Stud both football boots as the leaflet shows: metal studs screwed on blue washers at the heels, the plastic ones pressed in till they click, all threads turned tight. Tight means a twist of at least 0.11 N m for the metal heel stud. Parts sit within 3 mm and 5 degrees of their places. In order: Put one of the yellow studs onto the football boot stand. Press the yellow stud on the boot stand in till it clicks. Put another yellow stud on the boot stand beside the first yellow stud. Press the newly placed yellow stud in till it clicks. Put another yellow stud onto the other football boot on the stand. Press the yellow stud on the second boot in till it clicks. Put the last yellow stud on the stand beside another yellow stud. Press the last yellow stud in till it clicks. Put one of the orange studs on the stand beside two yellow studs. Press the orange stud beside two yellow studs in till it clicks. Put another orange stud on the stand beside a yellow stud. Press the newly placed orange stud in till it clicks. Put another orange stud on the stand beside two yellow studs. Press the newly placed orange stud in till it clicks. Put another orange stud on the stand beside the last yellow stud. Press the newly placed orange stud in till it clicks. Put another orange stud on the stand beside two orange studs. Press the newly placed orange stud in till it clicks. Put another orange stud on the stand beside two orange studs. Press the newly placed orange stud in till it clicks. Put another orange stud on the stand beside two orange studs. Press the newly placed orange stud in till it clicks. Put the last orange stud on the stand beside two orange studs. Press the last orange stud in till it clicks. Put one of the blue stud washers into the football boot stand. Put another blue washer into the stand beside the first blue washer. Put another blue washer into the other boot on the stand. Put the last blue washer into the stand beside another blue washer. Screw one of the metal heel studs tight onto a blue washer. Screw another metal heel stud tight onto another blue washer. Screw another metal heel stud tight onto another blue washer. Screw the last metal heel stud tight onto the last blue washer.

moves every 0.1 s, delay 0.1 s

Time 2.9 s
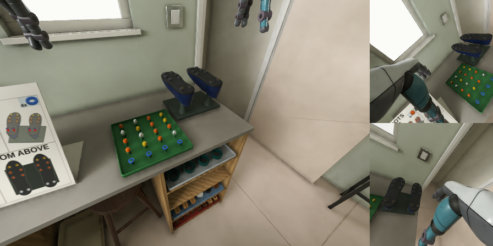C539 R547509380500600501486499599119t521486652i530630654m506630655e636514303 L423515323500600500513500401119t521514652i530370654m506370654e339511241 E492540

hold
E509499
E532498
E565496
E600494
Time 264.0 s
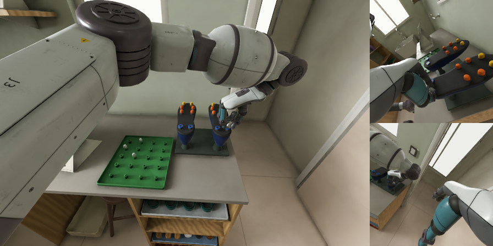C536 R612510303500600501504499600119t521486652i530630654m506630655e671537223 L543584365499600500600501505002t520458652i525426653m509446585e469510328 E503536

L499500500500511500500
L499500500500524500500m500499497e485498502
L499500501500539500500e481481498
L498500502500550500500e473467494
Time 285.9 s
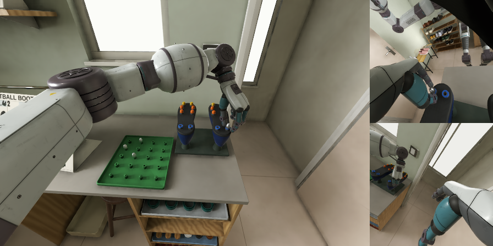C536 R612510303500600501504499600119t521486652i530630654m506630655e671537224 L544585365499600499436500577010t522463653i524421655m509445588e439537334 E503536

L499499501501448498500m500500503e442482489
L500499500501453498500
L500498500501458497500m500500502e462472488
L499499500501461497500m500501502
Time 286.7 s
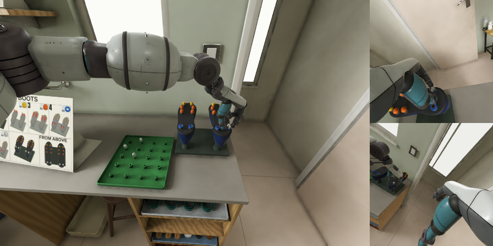C536 R612510303500600501504499600119t521486652i530630654m506630655e671537224 L543585366501600500406501467010t522463653i524421655m509446593e410516326 E503536

L500499500501469500500e505480496
L500500500501467500500e504502502
L500500500501467500500e507517507
L499500500501464500500
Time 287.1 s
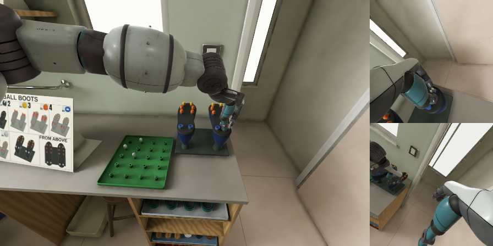C536 R612510303500600501504499600119t521486652i530630654m506630655e671537224 L543584366501600501426501433010t522463653i524421655m509446593e412508325 E503536

L500500499501458500500
L501499498501453501500
L501499498501448501500e552488507
L501499499501444501500e560488506
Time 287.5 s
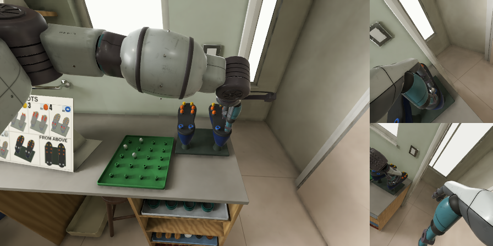C536 R612510303500600501504499600119t521486652i530630654m506630655e671537224 L543585366502600501484501401010t522463653i524421655m509446593e421510328 E503536

L501499499501442502500e566491504
L501500499500441503500
L501500498500441503500e565494498
L501500498500443502500e562486493
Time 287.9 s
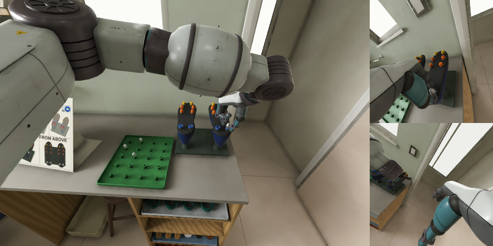C536 R612510303500600501504499600119t521486652i530630654m506630655e671537224 L542584365501600501562500421010t522463653i524421655m509446593e444507330 E503536

L501497498500451502500
L501499498500462502500
L500500500500478502500e516516502
hold
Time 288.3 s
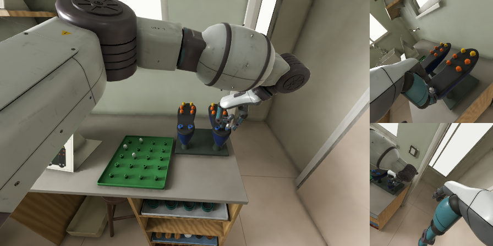C536 R612510303500600501505499600119t521486652i530630654m506630655e671537224 L543585365499600501596501474011t522464653i524421655m509446593e462507329 E503536

hold
hold
hold
hold
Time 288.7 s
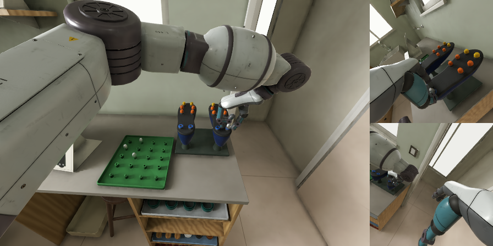C536 R612510303500600501504499600119t521486652i530630654m506630655e671537224 L543584365499600501597502476011t522464653i524421655m509446593e464509329 E503536

hold
hold
L500500500499501500500t500498500i500503500
L500500500500502500500t500496500i500504500
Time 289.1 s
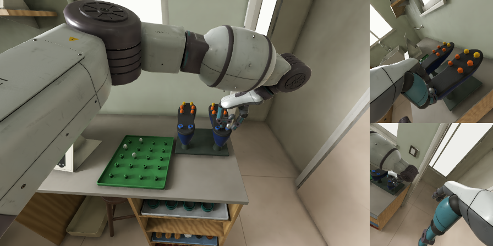C536 R612510303500600501504499600119t521486652i530630654m506630655e671537223 L543584365498600501597502476010t522464653i524421655m509446593e464509329 E503536

L500500500500502500500i500504500
Lt499497500i500504500
Lt499502500i500504500
L500500500500502500500i500502500e500496499
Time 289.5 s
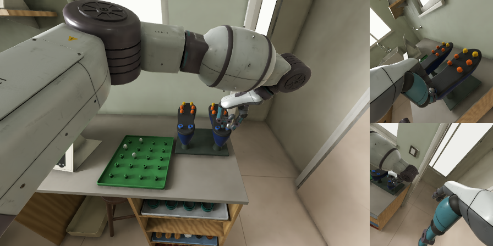C536 R612510303500600501504499600119t521486652i530630654m506630655e671537224 L543584365498600501597502474005t522461653i524425655m509446593e464509329 E503536

L500500500500512500500t501493498i501506498m500500498e495484496
L500499500500525500500t501484496i502514495m500501496
L499499501500538500500t502479494i503519493
L498499501500547499500m500500496e461485499
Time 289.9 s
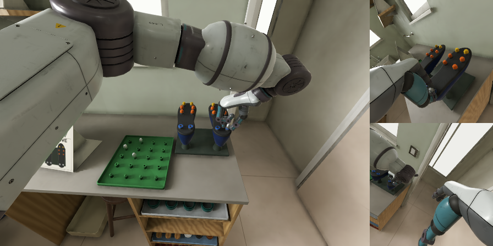C536 R612510303500600501504499600119t521486652i530630654m506630655e671537224 L543585365498600501587502452002t521459652i524427655m509446591e461505328 E503536

L499499502500551499500i503520492m500500496
L499499502500552499500t503481494m500500496e449492498
L499499502500552499500i503519493m500500496e445497497
L499499502500552499500
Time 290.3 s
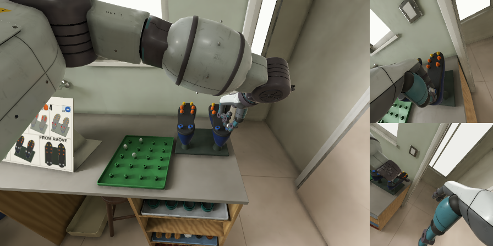C536 R612510303500600501504499600119t521486652i530630654m506630655e671537223 L543585365498600501533502406002t521459653i524428654m509446586e445500327 E503536

L499499502500552498500m500500496e442509496
L499500502500551498500
L500500502500548498500i503518493m500500497e452515495
L500500503499545498500m500499497e462514495
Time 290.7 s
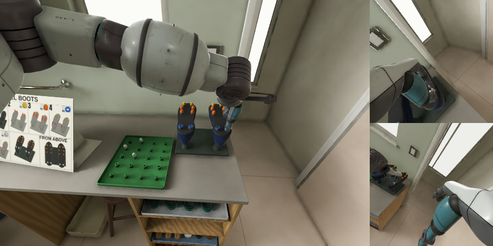C536 R612510303500600501504499600119t521486652i530630654m506630655e671537223 L543585366499600502461502408002t521459653i524428654m509446581e423502326 E503536

L500500502499541498500
L500500502499535498500
L500500503499524498500
L500500502499511499500
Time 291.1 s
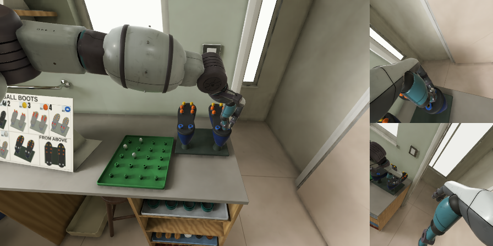C536 R612510303500600501504499600119t521486652i530630654m506630655e671537224 L543584366501600502419502442003t522460653i524428654m509445579e411508325 E503536

hold
L500500502
Li503517494m500499500
Lt501491497i502508497
L499500501t500501500i500500499m500501500
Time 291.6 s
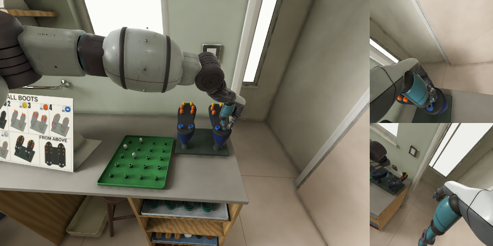C536 R612510303500600501504499600119t521486652i530630654m506630655e671537224 L543584366501600501416502446003t522460653i524428654m509445579e410511325 E503536

Li499500500m500501500
Li499500500
L499500500501492498500t500501500i500499500e497508501
L498500499503480497500t500501500e495510501
